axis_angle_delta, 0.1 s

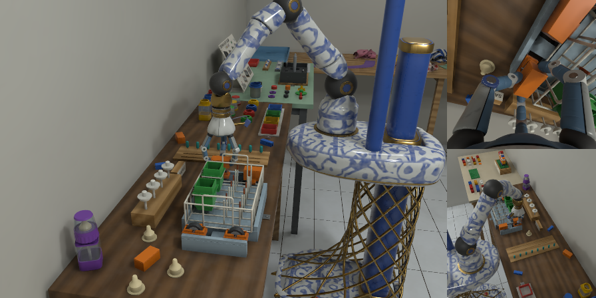R 422 282 93, -1 6 -100, -5 100 6, 41, tips 0 -6 144, 36 20 146, -35 19 146. Base. Camera 109 1486 686, 23 -88 -41, -97 -24 -1

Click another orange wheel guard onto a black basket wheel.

position: 0.0 0.0 -0.3; rotation: 0.96 -0.25 -0.09 0.8; gripper: 2.7; thumb: 0.0 1.6 -1.0; index: -3.4 -1.7 -1.5; middle: 3.5 -1.6 -1.5
base: 0.0 0.0 0.0
